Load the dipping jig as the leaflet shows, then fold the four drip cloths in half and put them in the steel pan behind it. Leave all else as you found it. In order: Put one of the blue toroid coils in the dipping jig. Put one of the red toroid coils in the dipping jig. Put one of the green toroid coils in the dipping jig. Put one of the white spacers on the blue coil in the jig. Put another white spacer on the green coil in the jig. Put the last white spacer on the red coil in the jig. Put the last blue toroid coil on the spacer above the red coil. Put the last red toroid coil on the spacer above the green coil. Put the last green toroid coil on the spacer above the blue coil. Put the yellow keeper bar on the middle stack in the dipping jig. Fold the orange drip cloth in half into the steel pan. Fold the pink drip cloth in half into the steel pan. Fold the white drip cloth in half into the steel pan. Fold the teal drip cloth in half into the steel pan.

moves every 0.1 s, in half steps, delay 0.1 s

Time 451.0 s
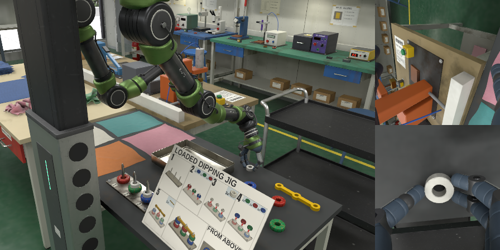C524 R575696584500600500436500576030t500477646i512524647m488524646e510604539 L506642671555567550451574455126t500575645i512426647m488426647e421619598

Rt500504498i500498499m500498499
Rt500508497i500495498m500496498
Rt500511497i500493498m500494498
hold
Ri500493498m500493498
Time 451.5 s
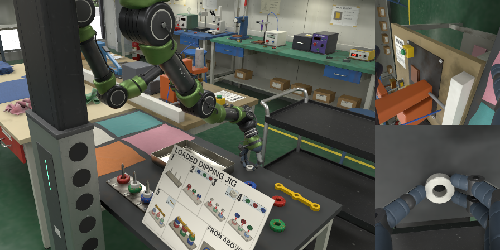C524 R574696584500600500436500576027t500479645i512523646m488523646e510604539 L506642671555567550451574455126t500575645i512426647m488426647e421619598

Ri500492498m500492498
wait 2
R498494499 L498496499
R498486499t500510497e502486504 L498488499e503488502
R498472499i500491498e502470504 L498472499e503472502
R498454499e502456501 L498454499e503456502
R498438496e498452499 L499440497e505448503
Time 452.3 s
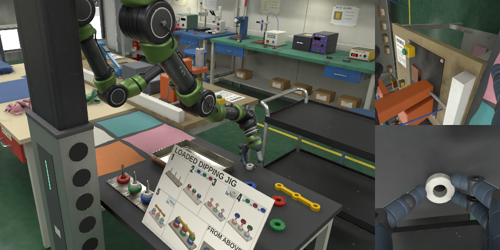C524 R575693584500600500436500576027t500479645i512523646m488523646e510603539 L506639671555567550451574455126t500575645i512426647m488426647e421617598

R498434496e498448499 L499436497e505444503
R498436496e500446500 L499436497e505444503
R498440499e502444504 L498442499e503444502
R498444499e504442505 L498446499e503446502
R498446499e504442505 L498448499e502446501
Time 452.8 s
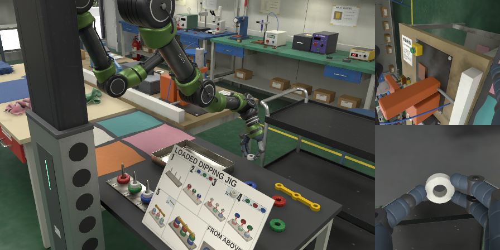C524 R575681584500600500436500576027t500479645i512523646m488523646e509593538 L506626670555567550451574455126t500575645i512426647m488426647e422606598

R498446499e504442505 L498448499e502446501
R498446499e504442505 L497448498e502446501
R498448499e504442505 L497448498e502446501
R498450499e505442506 L498450499e502446501
R498458499e508438510 L498458499e500448500
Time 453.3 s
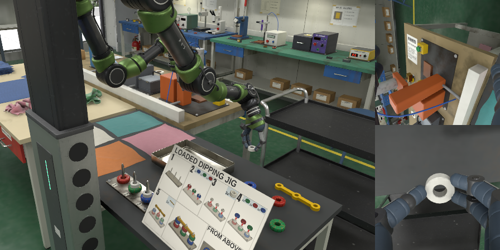C524 R575670584500600500436500576027t500479645i512523646m488523646e509582538 L506616671555567550451574455126t500575645i512426647m488426647e421596598

R498472499e509450511 L498472499e500460500
Re509468508 Le500476500
R498494496
hold
hold
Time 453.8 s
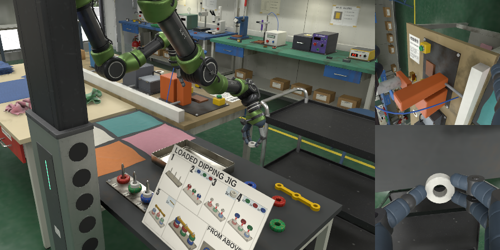C524 R575666584500600500436500576027t500479645i512523646m488523646e510574539 L506612671555567550451574455126t500575645i512426647m488426647e421589598

hold
R477498494501504498500
R456500489501510498500
R426506483501518498500
R409508481503524499500
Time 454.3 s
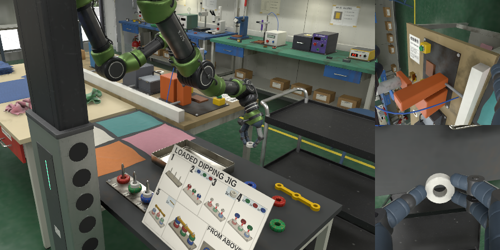C524 R571666583500600500438500578027t500479645i512523646m488523646e507577537 L506612671555567550451574455126t500575645i512426647m488426647e421589598

R394512478502528501500
R388512476503530502500
R386512475503530502500
R387512473503530502500
R387512473503530502500
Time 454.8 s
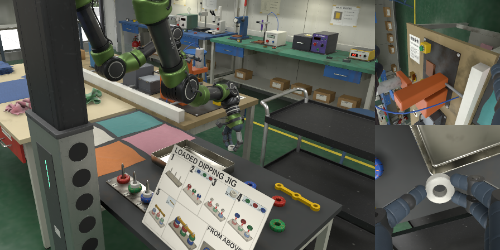C524 R549669579500600502455498589027t500479645i512523646m488523646e494586527 L506612671555567550451574455126t500575645i512426647m488426647e421589598

R387512473503530502500
R387512473506530502500
R389514474506528502500
R389516474506528502500
R389516474506526502500
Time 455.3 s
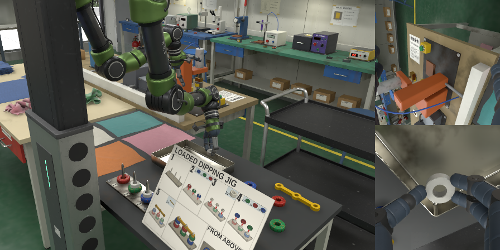C524 R526672574501600506475495597027t500479645i512523646m488523646e482592515 L506612671555567550451574455126t500575645i512426647m488426647e421589598

R387516473507526500500t500509497i500491497m500491497
R387516473509526501500
R387514473509528501500
R388512472508528503500
R388508472508528503500
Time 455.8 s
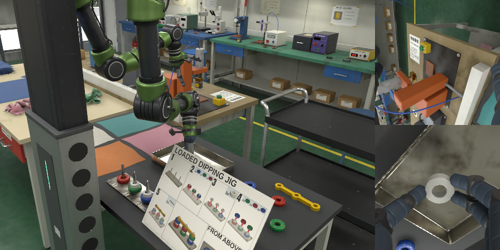C524 R503675569502599511494489599027t500479645i512523646m488522646e474594503 L506612671555567550451574455126t500575645i512426647m488426647e421589598

R388504472507528505500
R387498473507530505500
R387494473504530505500
R389488474504530505500
R389484474501530506500
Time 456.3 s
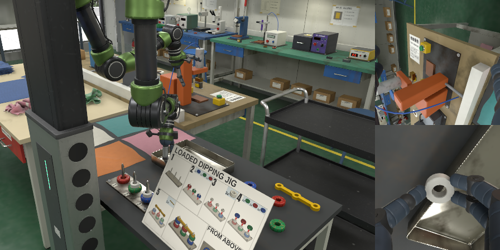C524 R480675563503599514515485598027t500479645i512523646m488522646e470594491 L506612671555567550451574455126t500575645i512426647m488426647e421589598

R389482474498528506500
R388480476495528507500
R388480476491526506500
R388480476488526506500
R387484473485526507500
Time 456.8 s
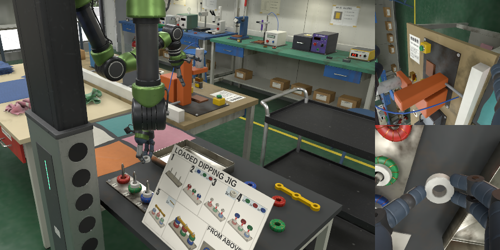C524 R457672558503599511535489593027t500479645i512523646m488522646e472594485 L506612671555567550451574455126t500575645i512426647m488426647e421589598

R391486475485524507500
R407490480485520507500
R427494486487516505500
R454498493
hold
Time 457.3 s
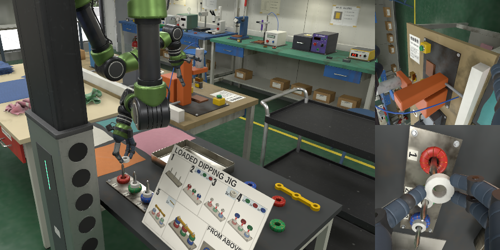C524 R438670553501600500549499587027t500479645i512523646m488522646e473594489 L506612671555567550451574455126t500575645i512426647m488426647e421589598

hold
hold
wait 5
R498502499
R497508498
R497512498503500499500
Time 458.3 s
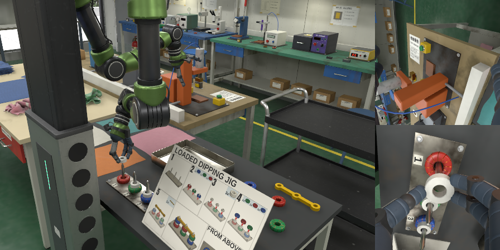C524 R436670553500600499550501587027t500479645i512523646m488522646e473594490 L506612671555567550451574455126t500575645i512426647m488426647e421589598

R497514498
R499514497
R499514497
R499514497
R498514499
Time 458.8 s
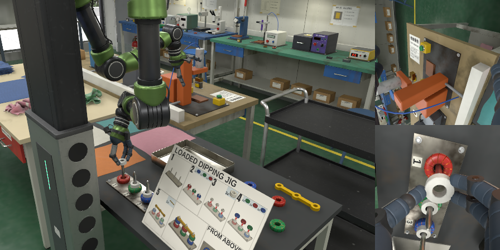C524 R436673553500600500550500587027t500479645i512523646m488522646e473594490 L506612671555567550451574455126t500575645i512426647m488426647e421589598

R498514499
R498514499
R499514497
R499514497
R498514499
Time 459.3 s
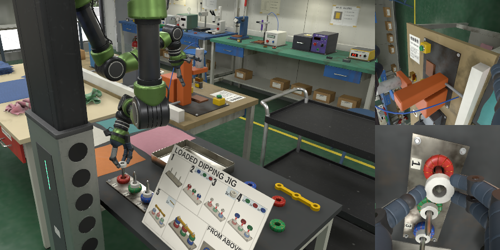C524 R436676553500600500550500587027t500479645i512523646m488522646e473594491 L506612671555567550451574455126t500575645i512426647m488426647e421589598

R498514499
R498514499
R498514499
R499514497
R498514499
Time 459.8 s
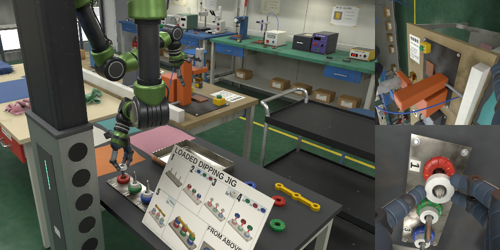C524 R436679553500600500550500587027t500479645i512523646m488522646e472594492 L506612671555567550451574455126t500575645i512426647m488426647e421589598

R498514499
R498514499
R499514497
R501514498
R501514498
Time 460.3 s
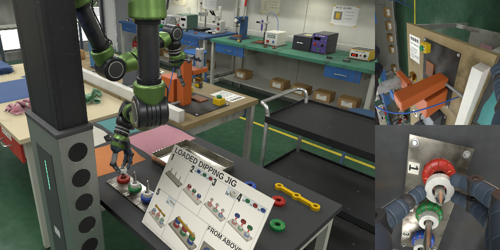C524 R436682553500600500550500587027t500479645i512523646m488522646e472594493 L506612671555567550451574455126t500575645i512426647m488426647e421589598

R499514497
R498514499
R498514499
R498514499
R498514499
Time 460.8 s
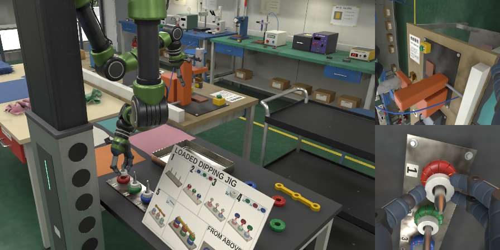C524 R436685553500600500550500587027t500479645i512523646m488522646e471594494 L506612671555567550451574455126t500575645i512426647m488426647e421589598

R499514497
R499514497
R500512500
R500512500
R498510499
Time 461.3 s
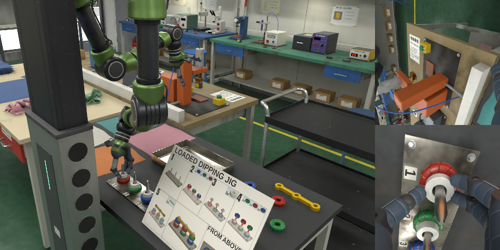C524 R436688553500600500550500587027t500479645i512523646m488522646e471594495 L506612671555567550451574455126t500575645i512426647m488426647e421589598

R499510497
R499510497
R499498497
hold
hold
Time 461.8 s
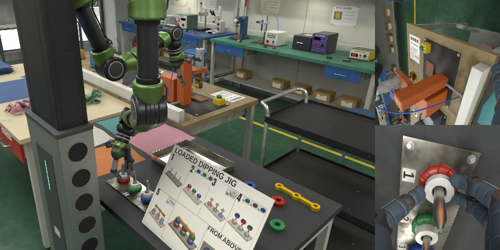C524 R436689554500600501550499587026t500479645i512522646m488522645e471594496 L506611671555567550451574455126t500575645i512426647m488426647e421589598

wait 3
R499500497t500506499i500495499m500495499
Rt500501500i500499500m500499500
Rt500499500i500501500m500501500
Rt500498500i500502500m500502500
Rt500497500i500503500m500503500
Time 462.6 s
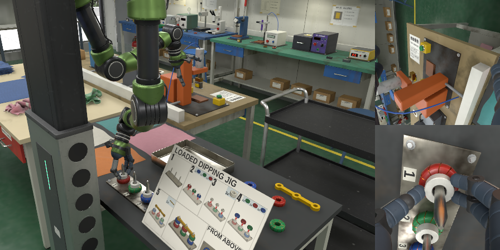C524 R436689553500600500550500587029t500477645i512523646m488524646e471594496 L506611671555567550451574455126t500575645i512426647m488426647e421589598

Rt500493500i500506500m500506500
Rt500486500i500513500m500513500
Ri500511500m500510500
Rm500507500
hold
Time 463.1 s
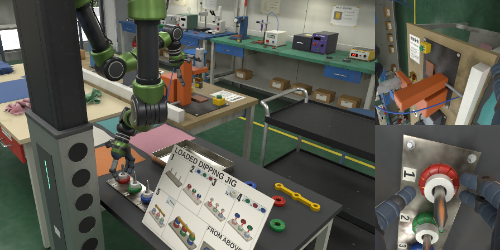C524 R436689553500600500550500587054t500464646i512535646m488535646e471594496 L506612671555567550451574455126t500575645i512426647m488426647e421589598

Rm500502501
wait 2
R499478497t500494500i500506500m500506500
R499454497t500490500i500510501m500509500
R498424499
R506406499t500495500i500505500
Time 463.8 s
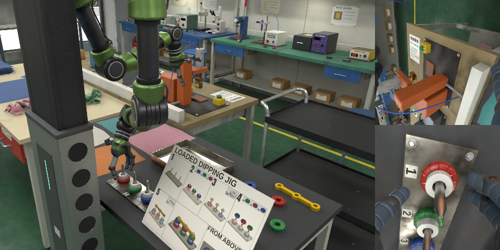C524 R436685553500600500550500587071t500455646i512543647m488543647e471594494 L506612671555567550451574455126t500575645i512426647m488426647e421589598

R533420498506494499500
R569446499508488498500
R599476498512480496500
R613496498512478496500
R619508497513476495500
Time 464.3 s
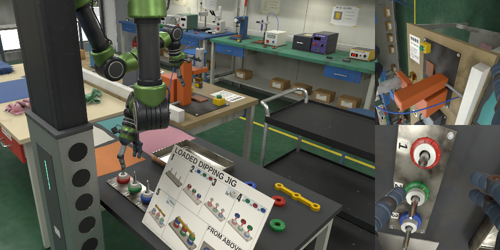C524 R447672554500600505543495590076t500453646i512546647m488546647e473594486 L506612671555567550451574455126t500575645i512426647m488426647e421589598

R620516495511476495500
R619520493509474494500
R621522491505474493500
R622520489502472494500
R623518490499472494500
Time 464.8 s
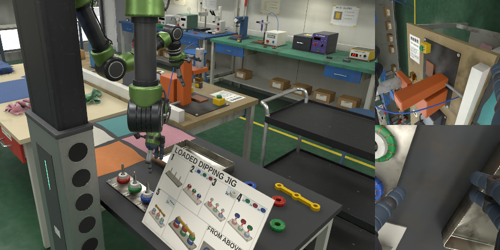C524 R472675553501599512527488596076t500453646i512546647m488546647e470593480 L506611671555567550451574455126t500575645i512426647m488426647e421589598

R622514492499470494500
R622510492496472495500
R622504492493472495500
R624500493493472495500
R622498492491474496500
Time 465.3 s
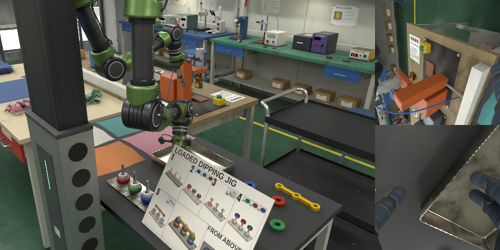C524 R497678552500599510507490599076t500453646i512546647m488546647e467594486 L506612671555567550451574455126t500575645i512426647m488426647e421589598

R622494492492474497500
R622492492492474497500
R623490490491474499500
R623490490492472497500
R623492490494472498500
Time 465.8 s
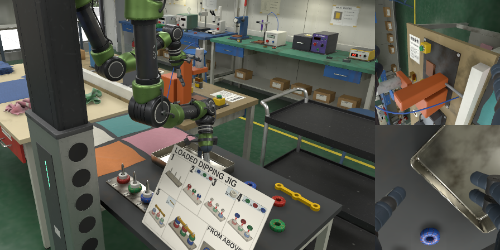C524 R522676550499600505488495599076t500453646i512546647m488546647e471594496 L506612671555567550451574455126t500575645i512426647m488426647e421589598

R623498490494470498500
R623502490494470498500
R623512490495470497500
R621522491497468498500
R616538490497468498500
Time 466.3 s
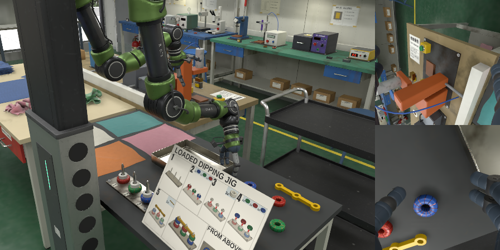C524 R548677548499600501468498595076t500453646i512546647m488546647e482593506 L506612671555567550451574455126t500575645i512426647m488426647e421589598

R606548491497470498500
R583550492499474497500
R558546494499480497500
R532530496
hold
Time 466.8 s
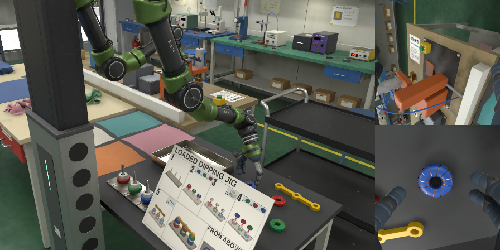C524 R566687546499600500451500587076t500453646i512546647m488546647e497589516 L506612671555567550451574455126t500575645i512426647m488426647e421589598

R504502498501498498500
R498500499
hold
hold
R498502499
R498506499
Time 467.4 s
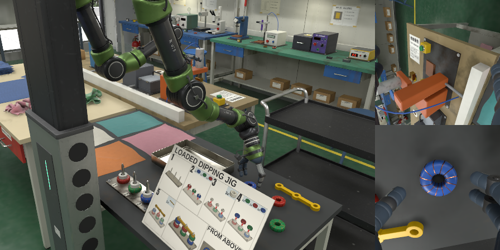C524 R568688546500600500450500586076t500453646i512546647m488546647e499588517 L506611670555567550451574455126t500575645i512426647m488426647e421589598

R498510499
R498512499
R497512501
R499512502
R499512502
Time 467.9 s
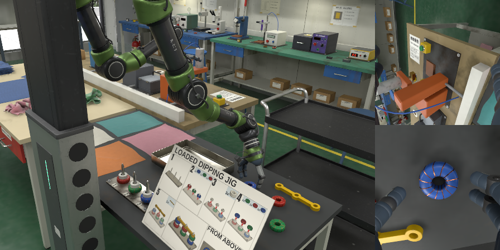C524 R568690546500600500450500586076t500453646i512546647m488546647e501587518 L506611671555567550451574455126t500575645i512426647m488426647e421589598

R498514499
R498514499
R498514499
R498512499
R498512499
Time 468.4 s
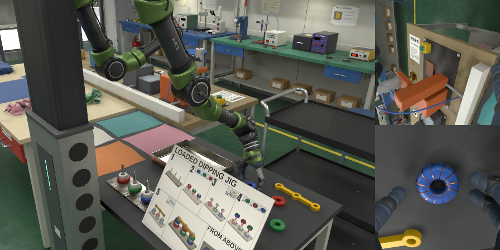C524 R568693547500600500450500586076t500453646i512546647m488546647e503585520 L506612671555567550451574455126t500575645i512426647m488426647e421589598

R498510499
R498506499
hold
hold
hold
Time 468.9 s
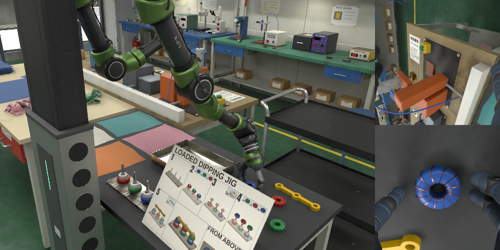C524 R568696547500600500450500586076t500453646i512546647m488546647e506584522 L506612671555567550451574455126t500575645i512426647m488426647e421589598

hold
hold
hold
R496496499
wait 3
Rt500501500i500499500m500499500
Rt500505500i500495500m500495500
